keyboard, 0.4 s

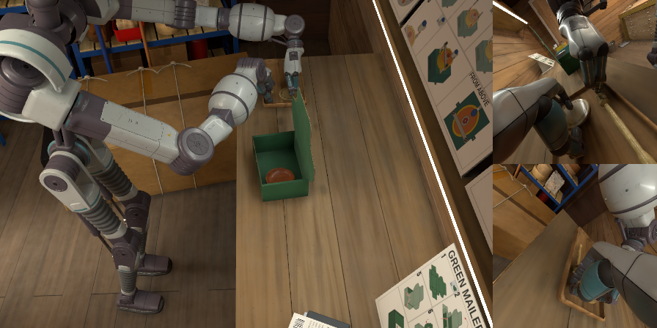R 25 1251 1536, 32 95 -3, 13 -1 99, 0, tips 21 49 153, 25 65 154, 8 55 85. L 112 1267 1582, 1 98 -21, -1 21 98, 27, tips 24 -25 133, 25 -91 135, 8 -54 92. Base. Camera 1278, -4 73 68, 100 5 0

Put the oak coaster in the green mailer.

L> r1 s9
